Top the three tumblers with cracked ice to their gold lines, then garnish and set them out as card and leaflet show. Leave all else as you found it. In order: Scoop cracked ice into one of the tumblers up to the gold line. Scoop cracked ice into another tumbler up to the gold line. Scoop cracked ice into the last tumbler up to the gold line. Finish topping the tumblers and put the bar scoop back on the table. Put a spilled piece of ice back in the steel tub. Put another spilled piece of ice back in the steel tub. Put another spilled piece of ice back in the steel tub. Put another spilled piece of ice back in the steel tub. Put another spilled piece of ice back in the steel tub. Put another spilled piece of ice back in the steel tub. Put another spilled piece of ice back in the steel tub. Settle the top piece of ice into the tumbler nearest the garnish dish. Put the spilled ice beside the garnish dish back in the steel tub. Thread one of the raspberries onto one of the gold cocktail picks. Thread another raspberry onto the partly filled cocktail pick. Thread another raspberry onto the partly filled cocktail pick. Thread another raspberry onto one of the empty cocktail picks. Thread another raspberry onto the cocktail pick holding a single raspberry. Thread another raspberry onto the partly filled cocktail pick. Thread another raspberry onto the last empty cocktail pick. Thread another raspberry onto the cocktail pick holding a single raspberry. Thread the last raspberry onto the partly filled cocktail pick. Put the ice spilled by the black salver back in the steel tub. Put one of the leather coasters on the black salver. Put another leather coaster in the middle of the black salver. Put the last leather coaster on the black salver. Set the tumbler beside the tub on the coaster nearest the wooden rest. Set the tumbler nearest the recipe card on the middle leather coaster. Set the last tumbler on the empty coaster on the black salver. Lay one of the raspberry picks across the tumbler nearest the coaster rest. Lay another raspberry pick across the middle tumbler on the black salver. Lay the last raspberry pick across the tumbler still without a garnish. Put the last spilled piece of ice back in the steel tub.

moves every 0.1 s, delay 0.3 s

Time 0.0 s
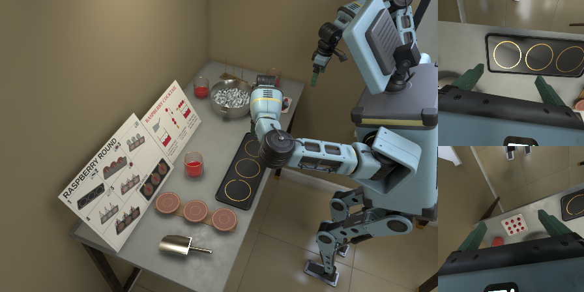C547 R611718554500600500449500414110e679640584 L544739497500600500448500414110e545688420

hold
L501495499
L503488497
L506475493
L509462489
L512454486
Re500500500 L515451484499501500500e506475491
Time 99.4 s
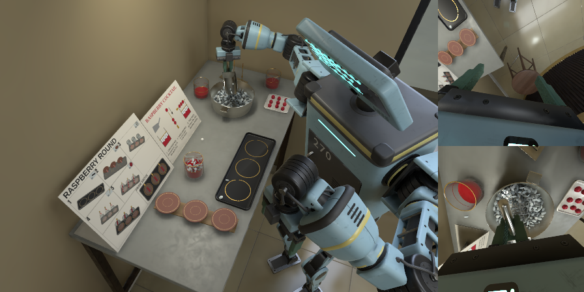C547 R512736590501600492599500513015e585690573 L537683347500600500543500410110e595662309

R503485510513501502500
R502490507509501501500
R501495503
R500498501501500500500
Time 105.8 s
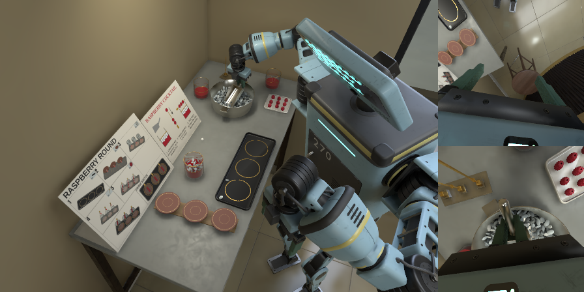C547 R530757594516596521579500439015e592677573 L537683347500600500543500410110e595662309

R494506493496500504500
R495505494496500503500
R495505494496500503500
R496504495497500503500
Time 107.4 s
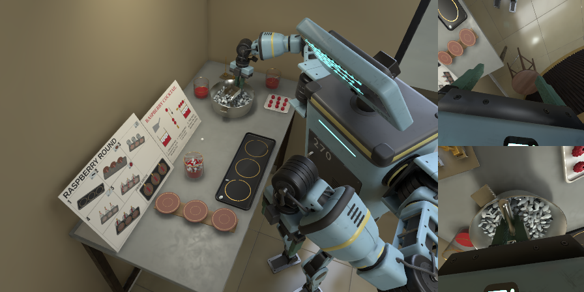C547 R527757590490599487579500439015e603686571 L537683347500600500543500410110e595662309

R499484512489504510500
R493487514491507507500
R492491516495511504500e496506500
R495496515499515501500e503504499
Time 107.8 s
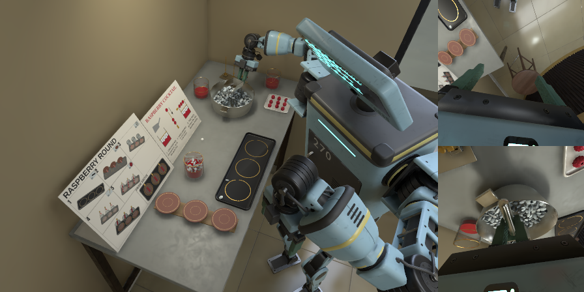C547 R529751593474590466579500439015e607692570 L537683347500600500543500410110e595662309

R504500506500514500500
R511502497500510500500
R509501495
R503500498
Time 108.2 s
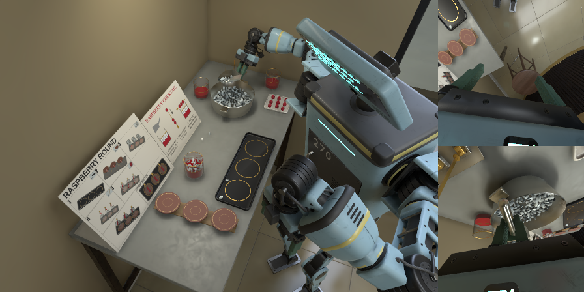C547 R526747599461585464568500427015e606695570 L537683347500600500543500410110e595662309

hold
hold
hold
hold
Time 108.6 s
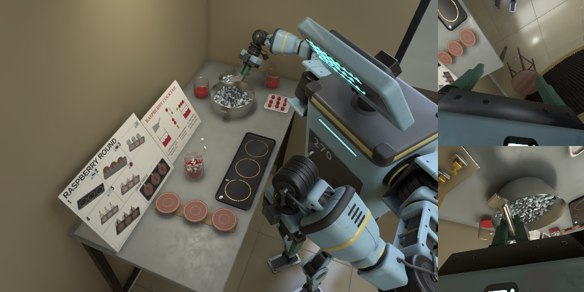C547 R529748598458585468561500421015e611695568 L537683347500600500543500410110e595662309

R496500505500501500500
R490500512501501499500
R482500520502500498500
R476501526503500497500
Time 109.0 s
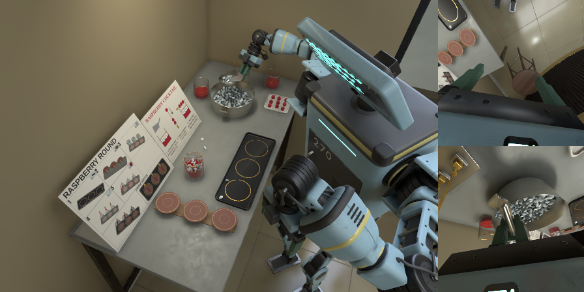C547 R529748598458585468561500421015e611695568 L537683347500600500543500410110e595662309

R474501529503500496500e453498509
R474501530503500496500
R475500528503500497500
R477500526504500497500
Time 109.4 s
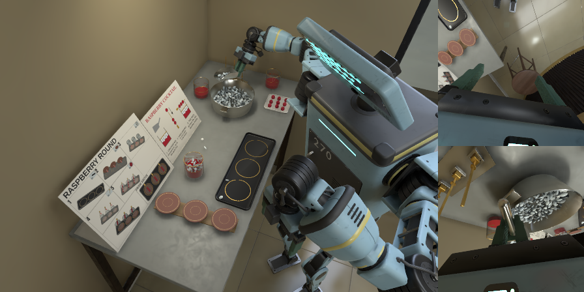C547 R522748607461587470561500421015e600693571 L537683347500600500543500410110e595662309

R481499521505500495500
R486497514506500493500
R492496507508500491500
R497495502509500489500
